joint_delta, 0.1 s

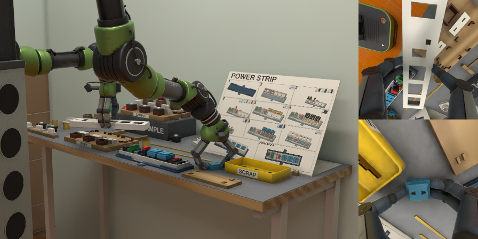R joints 11 5 71 -33 -47 -124, 510 -350 2, 0 0 -100, -64 77 0, 37, tips 0 -27 129, 12 27 130, -12 27 130. L joints -23 11 81 -24 -59 -141, 565 52 107, -1 0 -100, 99 16 -1, 51, tips 0 33 145, 12 -35 146, -12 -35 146. Torso joints 779. Base. Camera -957 -877 444, 90 40 -18, 40 -92 0

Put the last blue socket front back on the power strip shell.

R500499504501498498485t500506498i500496499m500496499 L500500500500500500485t500466486i500530492m500529493 B500500500
